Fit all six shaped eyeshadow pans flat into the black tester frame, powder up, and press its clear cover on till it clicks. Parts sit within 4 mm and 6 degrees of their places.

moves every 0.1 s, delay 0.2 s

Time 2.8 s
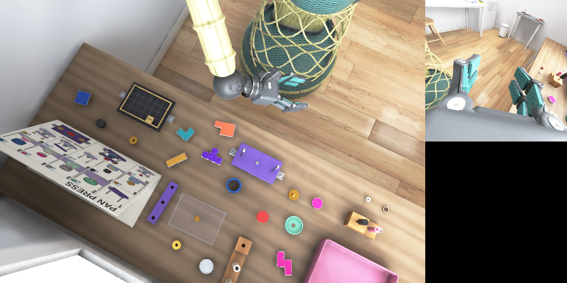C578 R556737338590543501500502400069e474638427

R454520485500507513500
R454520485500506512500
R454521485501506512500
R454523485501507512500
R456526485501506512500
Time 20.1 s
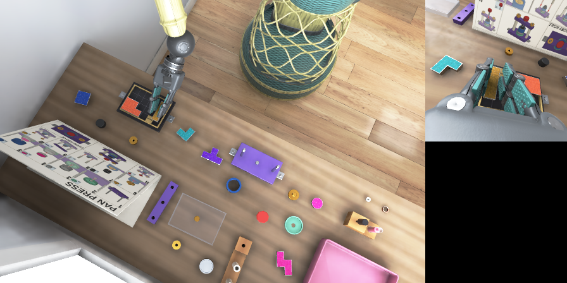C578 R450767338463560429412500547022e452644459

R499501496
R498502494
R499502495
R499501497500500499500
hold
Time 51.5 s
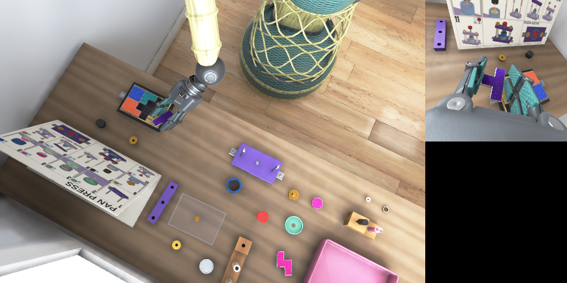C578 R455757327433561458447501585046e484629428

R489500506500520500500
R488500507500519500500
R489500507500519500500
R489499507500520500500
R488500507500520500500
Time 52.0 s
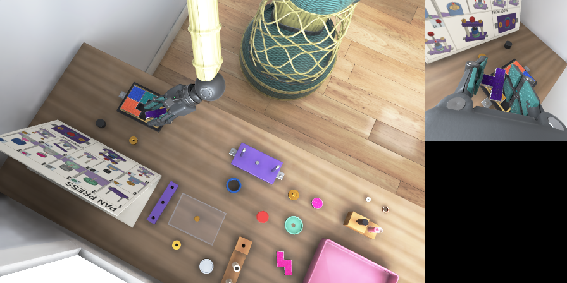C578 R448757331422561486482500598046e489632419

R488500507500519501500
R488500507500519501500
R488502508500520500500
R488507508500519500500
R489513507500517500500
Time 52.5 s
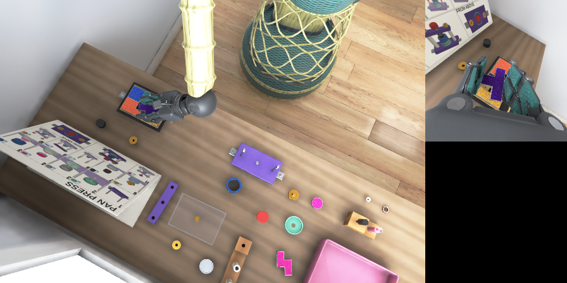C578 R442757335422561515519500598046e490638412

R492517505500513500500
R495518503500508500500
R498514502500504501500
R500507500
R501502500500500500500
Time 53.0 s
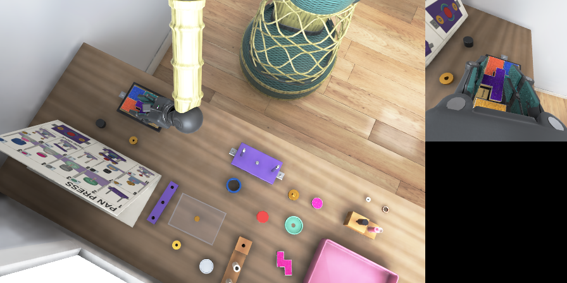C578 R436764338430561536545500589046e487647405

hold
hold
R500500500
R501502501
R501504501
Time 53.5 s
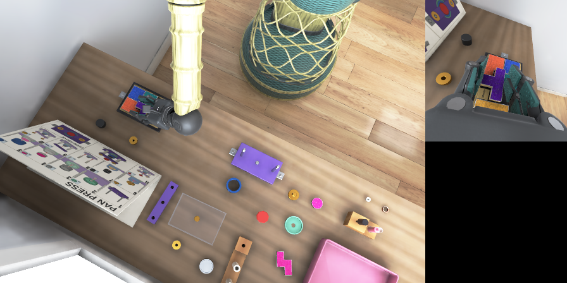C578 R436766339430561537546500589046e487648404

R500505501499500500500
R500507501
R500508501
R500508500
R500506499
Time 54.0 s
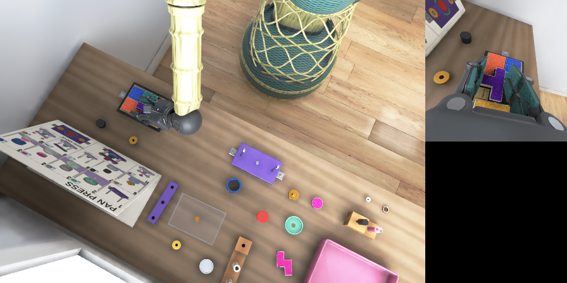C578 R436769339430561536546501589046e486649404

hold
R501500499
hold
hold
hold
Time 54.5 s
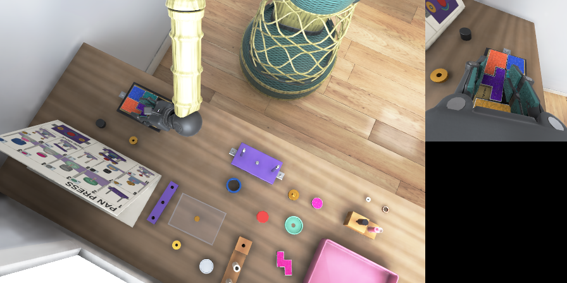C578 R436771339430561536546501589046e486651402

R500500500500500500510
R500500500500500500508
hold
hold
R500497500
R500494500
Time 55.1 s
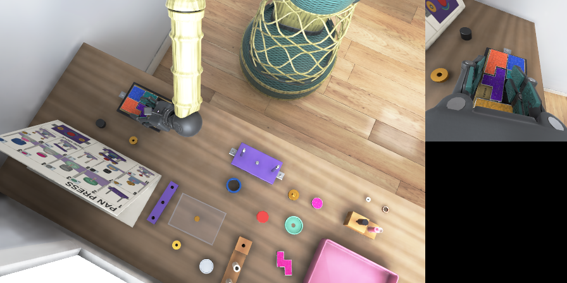C578 R436772339430561536546501589054e486651402

R503487498500499500500
R507478494500497500503
R514472486500493500503
R524472475500488500500
R532479466500485500500
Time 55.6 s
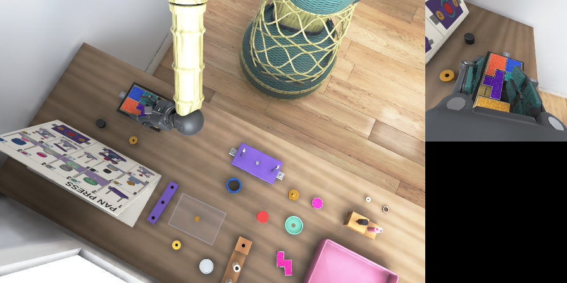C578 R438765337429561534543501590057e487648404

R536489461500483501500
R537497460500482500500
R537499460500481500500
R537499460500481500500
R537500460500481501500
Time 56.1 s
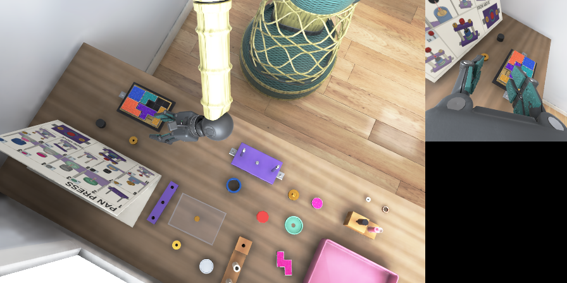C578 R456757317422561511515501599057e497643402

R537500460500481500500
R537500460500481500500
R537500460499481500500e518502490
R538501460499481500500
R538500460500481500500
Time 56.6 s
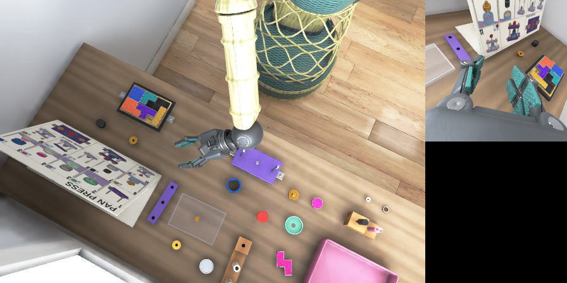C578 R476757295422561484480500598057e507644396

R537500460500481500500
R537500460499480500500
R537500460499480500500
R538500460499481500500
R537500459499481500500e510510490
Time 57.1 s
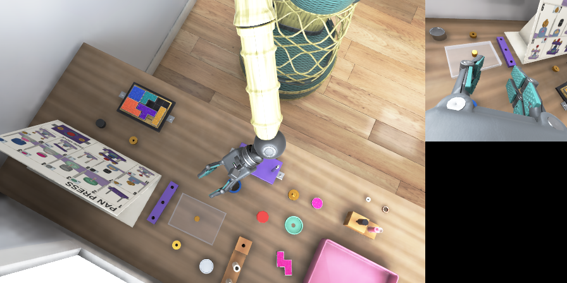C578 R496757273432560458447500585057e515647390

R537500459500480500500e509511490
R537500460500480500500
R537500460499481499500
R537500460499481499500
R537500460499481500500
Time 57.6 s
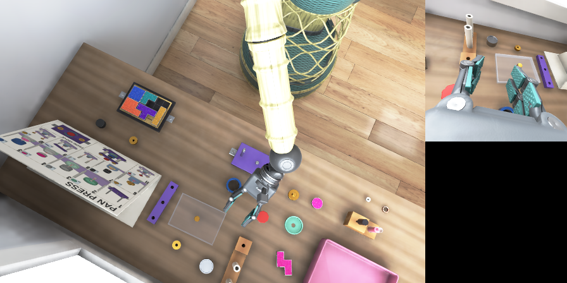C578 R516757251451560437421499561057e520653384

R537500460499480500500
R537500460499480500500e506523486
R537501460499481500500e507527485
R536505461499481499500e505533483
R534510462499482499500
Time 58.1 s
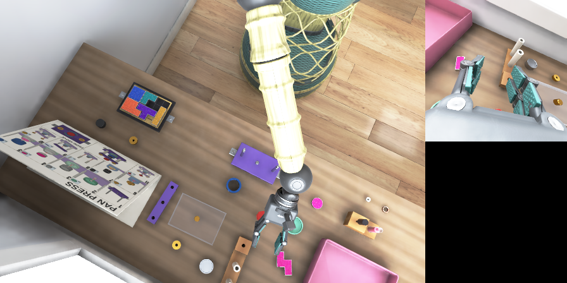C578 R537757229476560424405499530057e523665377

R527515469498485500500
R518518479498490500500
R509514489499494499500
R503509496
R500504499
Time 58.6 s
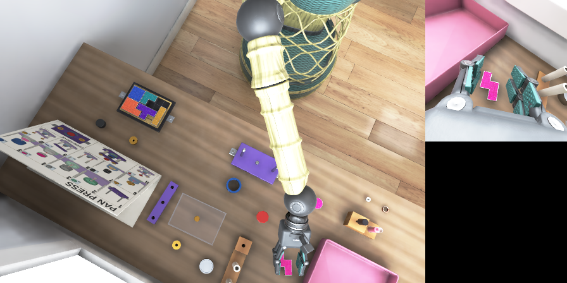C578 R551764214496559420400500505057e525684368

hold
hold
hold
R499501500
R499503500
R499507501
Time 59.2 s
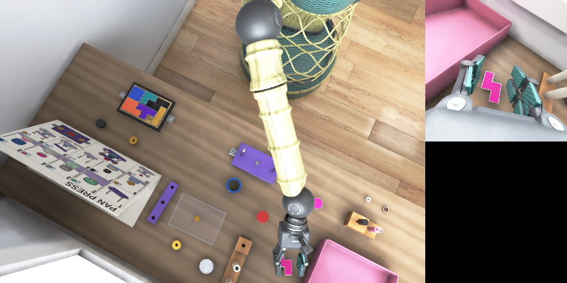C578 R551766213497559419400500504057e524687367

R499510501
R500512500
R500512500
R500509500
R500504501
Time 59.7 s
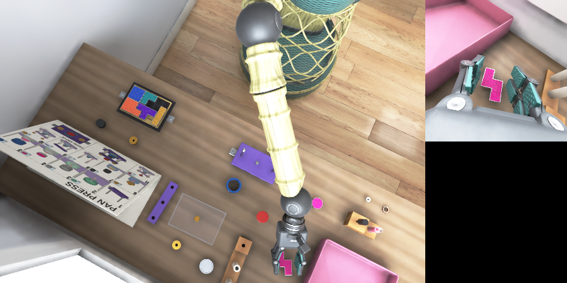C578 R551771213497559419400500504057e525689367

R500501501
R500500500
hold
R500500500500500501480
hold
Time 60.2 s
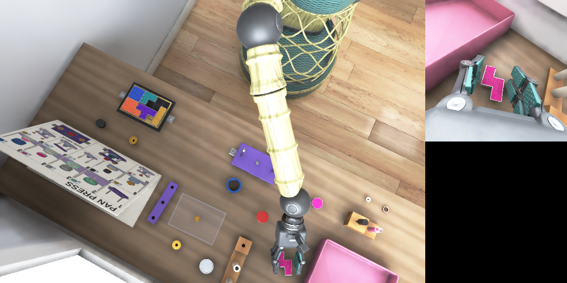C578 R551773213497559419400500504057e525690366

hold
hold
R500498500
R500494500
R500484501
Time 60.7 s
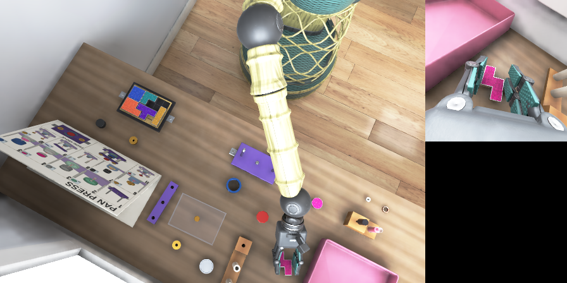C578 R551773213497559419400500504046e526690366

R499472501500501500500
R495461506500503500500
R489457515500506500500
R481460526500510500500e499451519
R474468534500515500500
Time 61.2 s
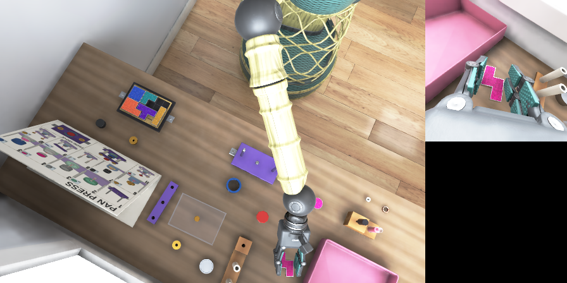C578 R549759215494559419400500507046e524683369

R468479540501518500500
R465490543501519500500
R464497544501520500500
R465500544501520500500
R466501544501520501500e503476515
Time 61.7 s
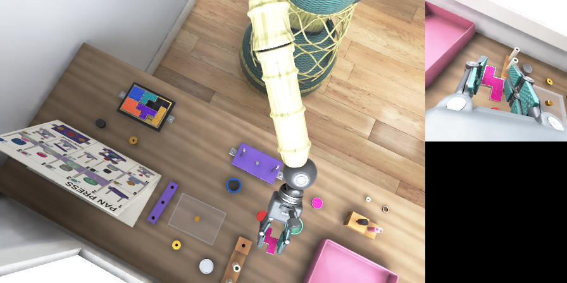C578 R534747235472558424406501535046e523658380

R465501544501520501500e503479514
R465500544501521500500e501482513
R465501544501521500500
R465501545501520500500
R465500545500520500500
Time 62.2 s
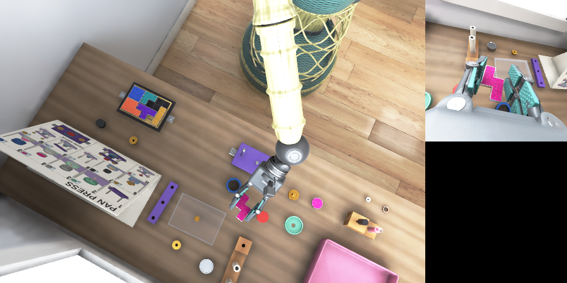C578 R515747259447559439425501566046e523645389

R464500544500521501500
R465501544501521501500
R465501544501520500500e495491510
R465500545501520500500e494491510
R465500545501520500500e492493509
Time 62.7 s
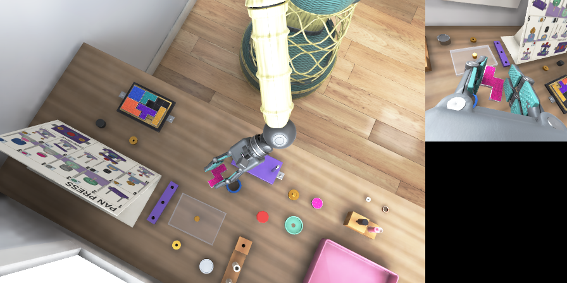C578 R497747283428559462454500589046e520638396

R465501544501520500500
R465500544501520500500
R465500545500521500500
R465500545500521501500
R465501545501520501500
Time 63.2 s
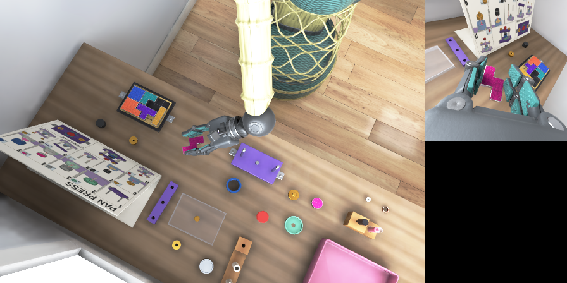C578 R478747307420559490488500599046e515634402

R465501544501520500500
R465501544501520500500
R466506544501520500500
R467513543500519500500
R471522537500517500500
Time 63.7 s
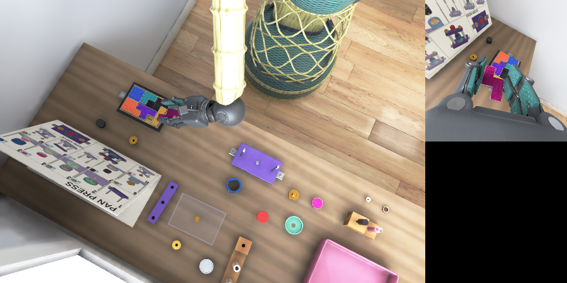C578 R459747331422559519524500597046e506632408

R478529528501513500500
R487531517501508500500
R496529507
R500522502
R500514500
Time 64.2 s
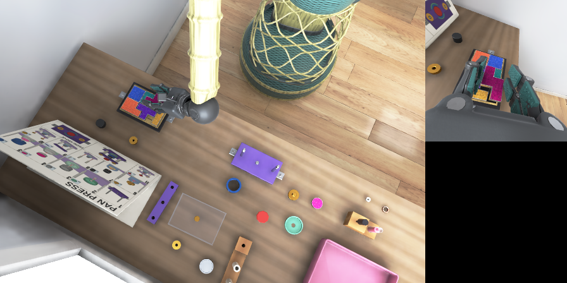C578 R447761346429559538546499589046e497638407

R500506500
hold
hold
hold
hold
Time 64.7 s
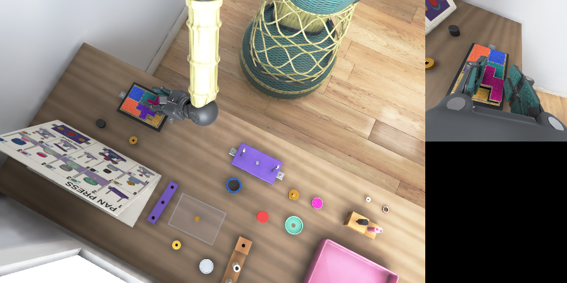C578 R447766346429559537546500589046e496642404

R500501501
R500501501499500500500
R500502500
R500503500499500500500
hold
R500501500
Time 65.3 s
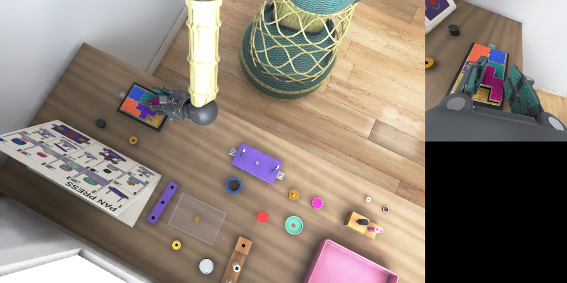C578 R447767346429559537546500589046e496642404

R500503500
R501505500
R501505500
R500503500
R500501500
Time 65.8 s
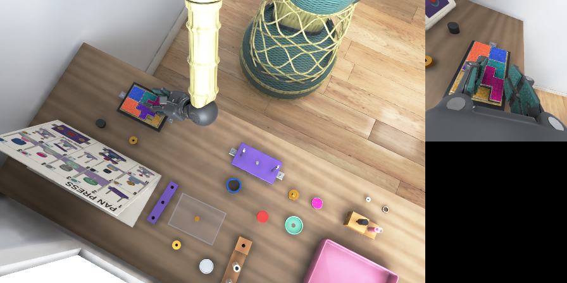C578 R447769346429560537546501589046e495643403

hold
hold
R501500501500500500510
R501500501500500500508
R500499500
hold
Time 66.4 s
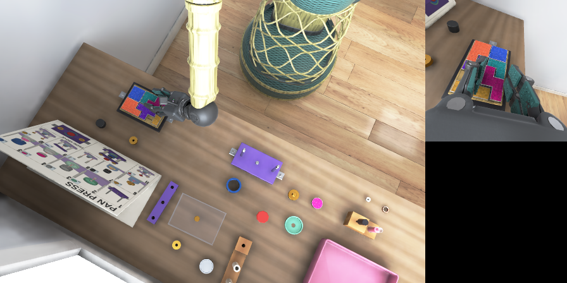C578 R447770347429560537546501589046e495644403

hold
R500496500
R501491499
R503482494500498500500
R506474486500495500497
